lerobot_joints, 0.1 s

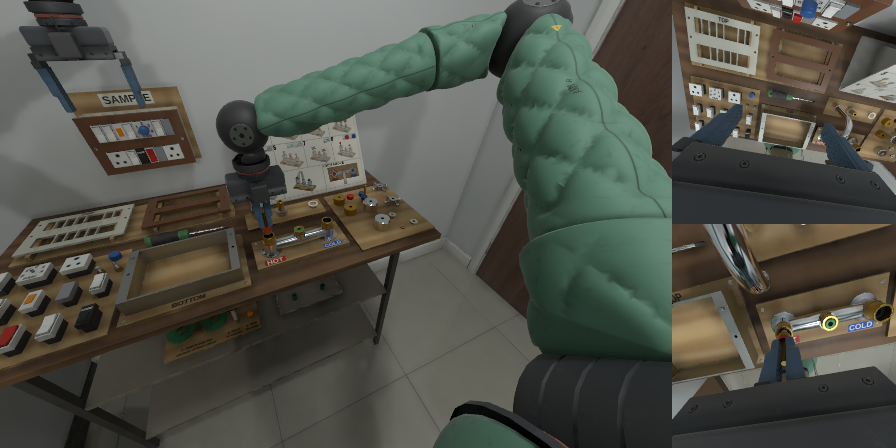R joints 119 35 -112 122 108 -75 79, 613 -58 950, 0 0 -100, 1 -100 0, 7. L joints 122 36 -104 86 -65 97 -132, 827 187 1176, 0 0 -100, 0 -100 0, 110. Torso joints 523. Base. Head -23 38. Camera 142 -33 1294, 72 -31 -62, -39 -92 0
{"right_j1.pos": 119.4, "right_j2.pos": 35.2, "right_j3.pos": -112.3, "right_j4.pos": 121.9, "right_j5.pos": 108.0, "right_j6.pos": -74.5, "right_j7.pos": 78.7, "right_grip.pos": 6, "left_j1.pos": 122.2, "left_j2.pos": 36.1, "left_j3.pos": -103.8, "left_j4.pos": 86.0, "left_j5.pos": -65.1, "left_j6.pos": 97.5, "left_j7.pos": -131.6, "left_grip.pos": 100, "t1.pos": 523.3, "forward.pos": 0.0, "left.pos": 0.0, "turn_left.pos": 0.0, "pan.pos": -23.0, "tilt.pos": 38.0}

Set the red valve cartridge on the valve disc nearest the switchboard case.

{"right_j1.pos": 118.9, "right_j2.pos": 35.2, "right_j3.pos": -112.6, "right_j4.pos": 122.1, "right_j5.pos": 107.4, "right_j6.pos": -74.1, "right_j7.pos": 79.0, "right_grip.pos": 0, "left_j1.pos": 122.2, "left_j2.pos": 36.1, "left_j3.pos": -103.8, "left_j4.pos": 86.0, "left_j5.pos": -65.1, "left_j6.pos": 97.5, "left_j7.pos": -131.6, "left_grip.pos": 100, "t1.pos": 523.4, "forward.pos": 0.0, "left.pos": -0.1, "turn_left.pos": 0.0, "pan.pos": -23.0, "tilt.pos": 38.0}
